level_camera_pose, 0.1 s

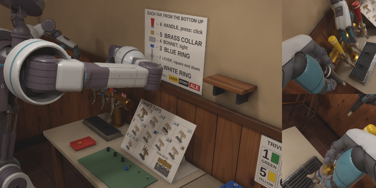R -234 669 1806, 5 100 -2, -85 5 53, 29, tips 21 32 153, 34 82 155, 9 82 155. L -443 541 1931, 0 100 0, -100 0 -5, 20, tips 21 -38 152, 33 -79 154, 8 -77 153. Camera 947, 0 37 93, 100 0 0
R442667702505600498415505553029t500500500i500500500m500500500 L389635733500600500400500495020t500500500i500500500m500500500

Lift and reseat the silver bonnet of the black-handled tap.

R442668702505600498412505548014t501511497i500495498m500495498 L389635733500600500400500495005t503470489i498517494m499513494
